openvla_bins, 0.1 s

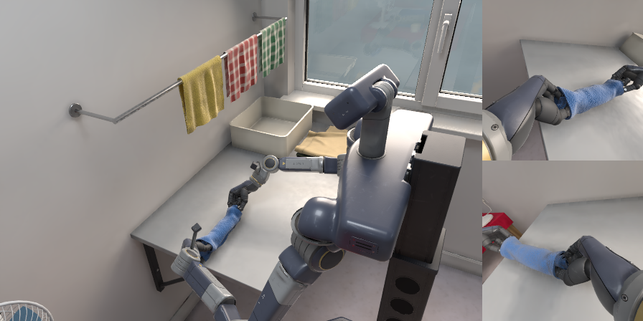R -21 204 1515, -16 95 -27, -90 -3 43, 1, tips 19 36 123, 16 60 125, 7 44 64, -10 42 57, -22 41 52. L -123 307 1375, 60 18 78, 76 18 -62, 2, tips 19 -35 124, 16 -60 126, 7 -45 64, -10 -42 57, -22 -41 52. Base. Camera 1808, -7 -83 -56

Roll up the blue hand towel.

128 128 128 128 129 128 28 128 125 128 128 130 128 128 128 130 128 128 130 128 127 130 128 128 128 128 128 128 28 128 130 129 128 125 128 128 128 130 128 129 130 128 128 129 128 128 128
